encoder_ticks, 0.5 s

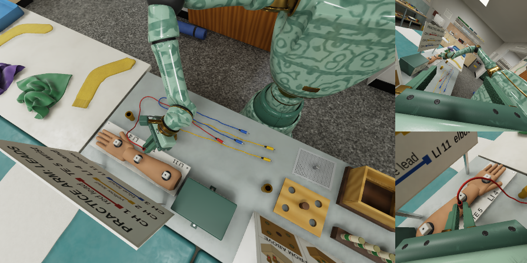R joints -58 121 22 99 52 -63 -38, 520 -551 124, 47 -57 -68, -78 -62 -2, 10. L joints 66 40 -37 88 -67 88 -61, 496 118 417, -17 -98 -7, -89 12 44, 110. Torso joints 326. Base. Camera 656 -313 737, -36 -12 -93, -24 97 -3
1391,3428,2298,3173,2645,1333,1621,10,2794,2508,1622,3051,1288,3054,1358,110,326,0,0,2048

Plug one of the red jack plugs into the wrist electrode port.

1357,3486,2260,3045,2645,1463,1583,0,2793,2508,1622,3051,1288,3054,1358,110,327,0,0,2048
